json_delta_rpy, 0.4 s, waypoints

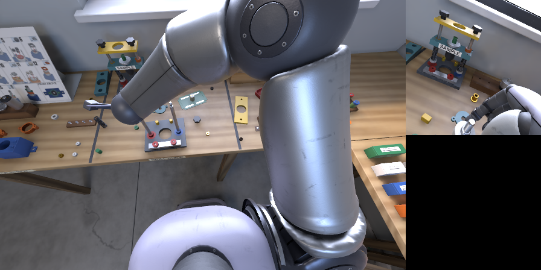R 440 179 195, 10 40 -91, 97 -26 0, 11, tips 13 22 105, 12 55 106, 6 37 57, -8 35 50. Base. Head -6 63. Camera 113 -6 616, 45 -5 -89, -10 -99 0

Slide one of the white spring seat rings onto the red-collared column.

{"arm": {"position": {"x": 0.9, "y": 0.0, "z": -95.1}, "grip": 0.00, "thumb": {"thumb_x": 0.1, "thumb_y": 5.0, "thumb_z": -1.0}, "index": {"index_x": 0.4, "index_y": -5.2, "index_z": -1.1}, "middle": {"middle_x": 0.0, "middle_y": 0.1, "middle_z": 0.2}, "ring": {"ring_x": 0.0, "ring_y": 0.0, "ring_z": -0.1}}, "base": {"forward": 0.2, "left": 0.0, "turn_left": 0.0}, "head": {"pan": 0.1, "tilt": -0.2}}
